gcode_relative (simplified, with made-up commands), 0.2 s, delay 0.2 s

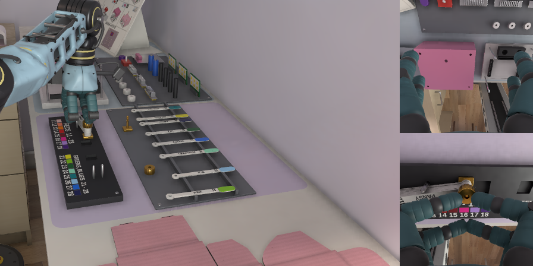R 357 -198 820, -6 -5 -100, 2 -100 5, 8, tips 19 -12 108, 19 13 109, -19 6 108, -19 -6 108. L 498 247 1023, 0 0 -100, 0 -100 0, 112, tips 19 66 131, 19 -66 131, -19 -66 131, -19 66 131. Base. Camera 243 -1046 1216, 38 82 -43, 92 -38 8

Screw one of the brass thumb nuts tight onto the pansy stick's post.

T1 G91 G1 X-1.4 Y-5.1 Z-0.2 A0.9 B-0.7 C0.0 S0.0
T1 M100 (index) 0.0 -0.9 -1.3
T1 M100 (middle) 0.0 -2.0 -0.8
T1 M100 (ring) 0.0 1.6 -0.8
